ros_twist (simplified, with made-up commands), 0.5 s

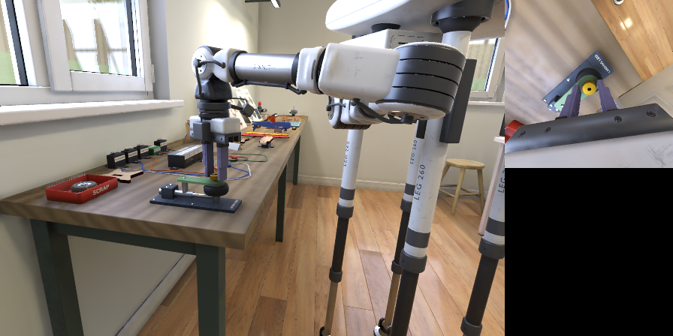R 606 77 77, -1 1 -100, -58 82 1, 31. Base. Camera 673 672 252, -23 -94 -26, -97 24 2

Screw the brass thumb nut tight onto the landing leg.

twist: {linear: {x: -0.001, y: 0.002, z: 0.000}, angular: {x: 0.02, y: -0.02, z: 2.08}}
gripper: {position: 0.031}
cmd_vel: {linear: {x: 0.000, y: 0.000}, angular: {z: 0.000}}
